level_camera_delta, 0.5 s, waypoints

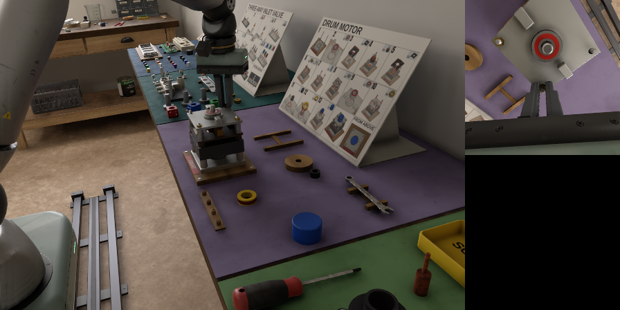R -38 304 864, 0 100 0, -96 0 29, 9. Camera 442, -3 46 89, 100 7 0

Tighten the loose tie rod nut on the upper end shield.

R500501500500632500491
